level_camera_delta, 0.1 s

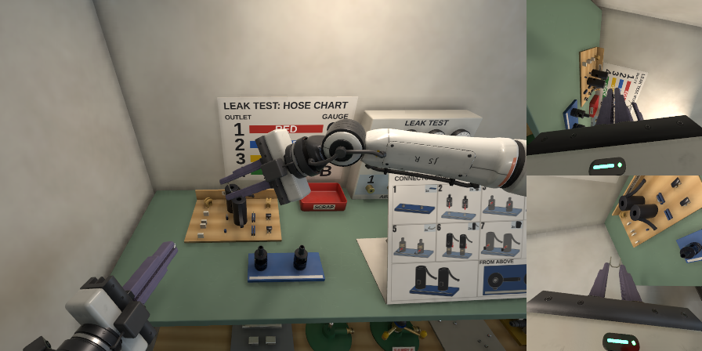R -72 320 424, -77 56 29, 36 77 -52, 24. L -187 393 314, 21 11 97, -32 -93 18, 4. Base. Camera 557, 0 56 83, 100 0 0

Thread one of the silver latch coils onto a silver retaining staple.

R489482479512494500494 L500500500500500500502 B500500500
